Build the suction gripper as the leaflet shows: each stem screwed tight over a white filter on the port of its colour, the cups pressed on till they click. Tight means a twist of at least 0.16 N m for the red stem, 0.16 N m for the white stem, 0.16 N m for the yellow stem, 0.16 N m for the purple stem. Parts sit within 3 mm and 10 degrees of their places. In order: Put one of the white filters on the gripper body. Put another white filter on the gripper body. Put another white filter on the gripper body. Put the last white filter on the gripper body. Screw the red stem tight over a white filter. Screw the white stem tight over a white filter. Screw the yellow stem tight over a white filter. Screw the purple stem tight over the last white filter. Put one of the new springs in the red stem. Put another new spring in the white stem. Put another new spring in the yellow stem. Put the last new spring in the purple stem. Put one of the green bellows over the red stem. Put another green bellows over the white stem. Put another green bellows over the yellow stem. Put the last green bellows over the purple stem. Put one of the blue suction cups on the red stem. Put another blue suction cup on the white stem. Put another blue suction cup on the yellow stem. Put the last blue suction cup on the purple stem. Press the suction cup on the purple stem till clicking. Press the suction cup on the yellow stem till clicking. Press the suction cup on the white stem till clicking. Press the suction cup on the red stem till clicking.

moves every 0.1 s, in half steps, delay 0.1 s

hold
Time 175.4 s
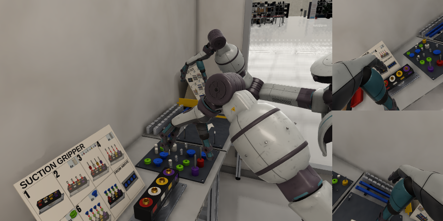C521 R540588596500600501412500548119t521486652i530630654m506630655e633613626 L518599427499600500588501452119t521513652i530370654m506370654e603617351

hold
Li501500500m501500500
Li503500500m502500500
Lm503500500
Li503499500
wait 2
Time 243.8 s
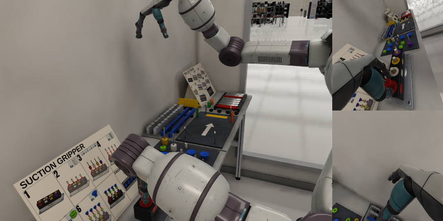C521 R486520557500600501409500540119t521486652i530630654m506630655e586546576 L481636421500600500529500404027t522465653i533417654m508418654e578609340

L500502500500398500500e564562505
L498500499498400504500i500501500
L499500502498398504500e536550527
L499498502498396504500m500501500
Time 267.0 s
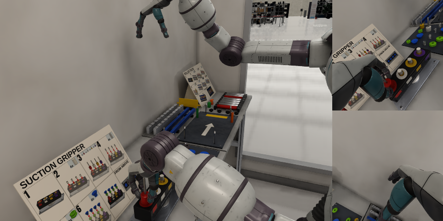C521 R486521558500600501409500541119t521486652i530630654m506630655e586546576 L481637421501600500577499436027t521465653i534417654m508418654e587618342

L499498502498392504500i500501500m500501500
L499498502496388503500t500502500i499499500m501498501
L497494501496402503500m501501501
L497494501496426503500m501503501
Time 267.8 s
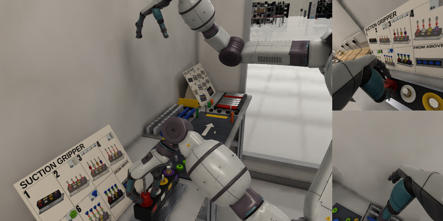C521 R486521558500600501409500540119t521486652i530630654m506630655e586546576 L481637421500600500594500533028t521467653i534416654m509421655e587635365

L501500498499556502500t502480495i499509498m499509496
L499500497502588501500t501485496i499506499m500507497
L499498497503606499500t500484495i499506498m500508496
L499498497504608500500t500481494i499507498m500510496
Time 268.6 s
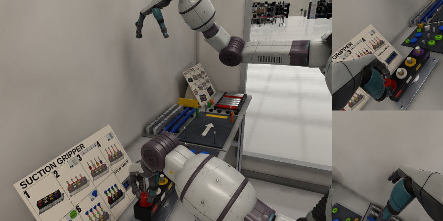C521 R486521558500600501409500541119t521486652i530630654m506630655e586546576 L481638421499600499555500417021t522462652i533420654m508421654e585615340

L498498499504598497500t500483495i499508498m500510496
L498498499504588497500t501494499i500502500m501503499
L499496502503568499500t501500500i500499500m501500500
L502498501501518498500t501501500
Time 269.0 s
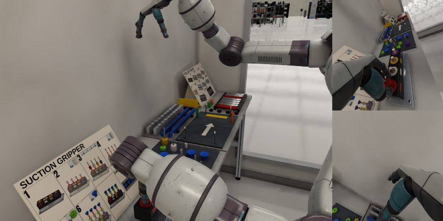C521 R486521558500600501409500541119t521486652i530630654m506630655e586546576 L481638421499600501496501400024t522464653i534419654m509420654e572608345

L502498501499468497500i500499500m500499500
L503498499498428499500t500500499i500499500e552528476
L503500499497406501500i500499500e571552488
L503502499499398502500e570556494
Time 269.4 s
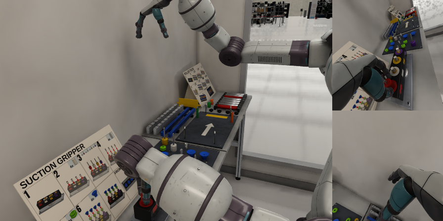C521 R486521557500600501409500540119t521486652i530630654m506630655e586546576 L481638421501600500537499407027t522465652i534417654m509418655e580613342

L500500500499398502500t500499500m499501499
L499500502499400502500e544548515
L499498502498398504500
L500498500498394504500e517560562
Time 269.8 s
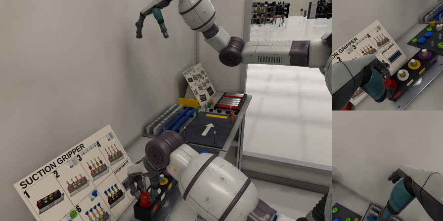C521 R486521558500600501409500541119t521486652i530630654m506630655e586546576 L481638421501600500589499455027t522465652i534417654m508419654e590623345

L499498502496390503500i500501500m501500500
L498498504496396503500t499503501i500498501m501501501
L498496504496418503500m501503501
L499498502496444503500m501504501
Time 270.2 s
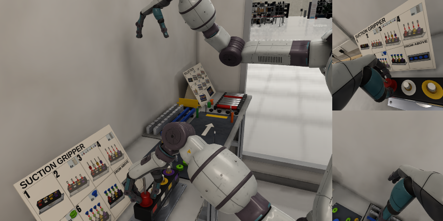C521 R486521558500600501409500541119t521486652i530630654m506630655e586546576 L481637421500600501597500523029t522467653i534416655m509419655e588634362

L498498499497470501500t500497499i500502499m500501499
L501500498497494501500t501486497i499508498m500506497
L501500498497520501500t502476493i499512497m499510495
L499498497499548502500t501481495i499508498m500508497
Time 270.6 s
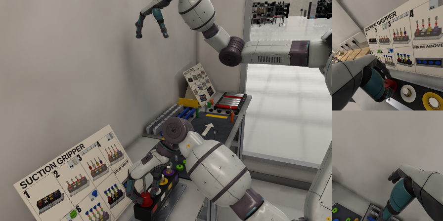C521 R486521558500600501409500540119t521486652i530630654m506630655e586546576 L482637421500600500596500529023t522464652i533420654m509421654e587635364

L499498497500578500500t501484496
L499498497502600501500t501481494i499508498m500509496
L499500497504610500500t501478494i499509498m499511496
L499498497504608500500t502474492i499511497m499513495
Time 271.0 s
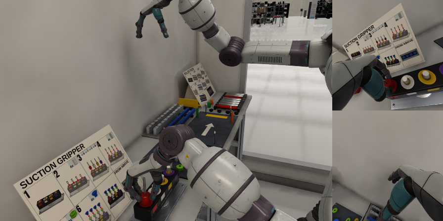C521 R486521557500600501409500540119t521486652i530630654m506630655e586546576 L481638421500600498597500474022t522463652i533420654m509421654e590628352

L499498497504602500500i498512497e479442452
L498498499504600500500t502474491i498514496m500515494
L497498501505600498500
L498498499504602497500t502477492i498512496m499513495
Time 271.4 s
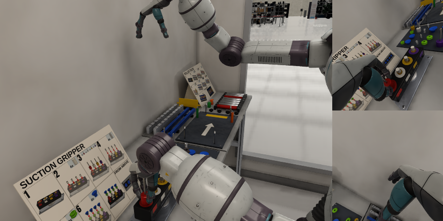C521 R486521558500600501409500541119t521486652i530630654m506630655e586546576 L481638421499600499545500411022t522462653i534420654m509421654e582613340

L500498500503592499500t501489497i499505499m499506498
L500498500503578499500t501500500i500499500m499500500
L500498500501534498500m500499500
L502498501499482497500t499500500i500499500
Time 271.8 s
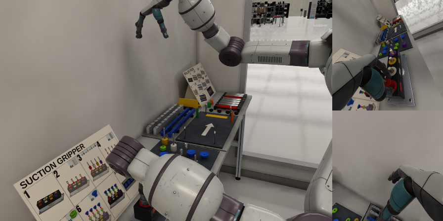C521 R486521558500600501409500541119t521486652i530630654m506630655e586546576 L481638421499600501494501400024t523464653i534418654m508421654e573609345

L504500500498438499500t498500500m501498500
L503500499500414500500t499501500i500498500m501498500e566544483
L503500499500402500500e571558497
L500500500500398500500
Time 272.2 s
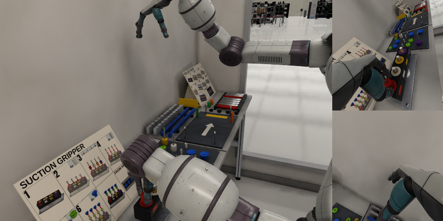C521 R486520557500600501409500540119t521486652i530630654m506630655e586546576 L482638421501600500548500412028t521465653i534417654m509417655e583615342

L497500501499398502500i500501500e547546508
L499500502498398504500m499501499
L501500503496396503500t500501500m499500500e522560555
L499496502496392503500i500501500m500499500
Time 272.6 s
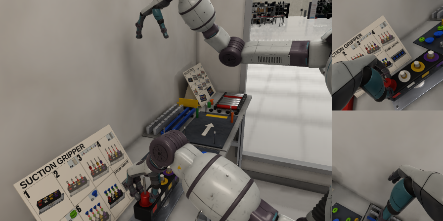C521 R486521558500600501409500541119t521486652i530630654m506630655e586547576 L481638421501600500591499458028t521466653i534417654m509418654e589623344

L498498504496392503500t500499500i500499500m501501500
L501500503496408503500t500496500m501505500
L500498504496432503500t500501500
L497496501497462501500t500501500m500505500
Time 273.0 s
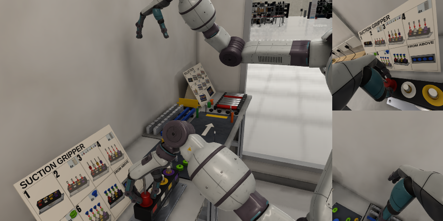C521 R486521558500600501409500541119t521486652i530630654m506630655e586546576 L482637421500600501596500526027t521465653i534416654m509420655e589634362

Lt501494499i500502500m500502499
Lt502481495i499508498m499506496
Lt503471491i498513497m499511495
L500498500497506501500t503471490m499512494
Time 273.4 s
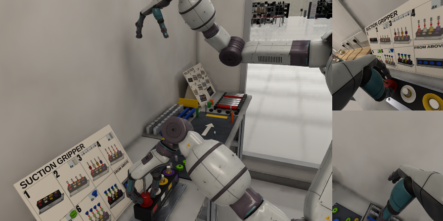C521 R486521557500600501409500541119t521486652i530630654m506630655e586546576 L482637421500600500593500536023t521463653i533419654m509421654e587636367

L498500499500534500500i498511497m499513495
L496500498500564500500i499512497
L497498496502580501500
L499498497504584502500t500473491m500511496
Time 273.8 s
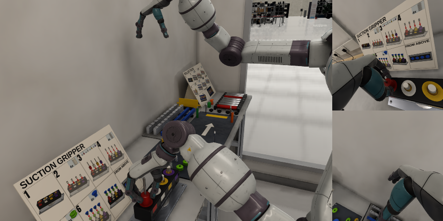C521 R486521557500600501409500540119t521486652i530630654m506630655e586546576 L482638421500600498600500499021t526462652i534419654m508423653e590631356

L498498499504584500500
L497498501503584499500t495474491i498513496
L499500502504586500500
L501498503504580500500t491475491m501509496
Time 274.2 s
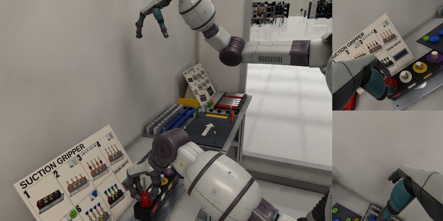C521 R486521557500600501409500540119t521486652i530630654m506630655e586546576 L481638421500600498586499449019t530461653i534418655m507425653e590623345

L501498503504552500500
Lt484477491i498516495m502506497
hold
Lt481477491
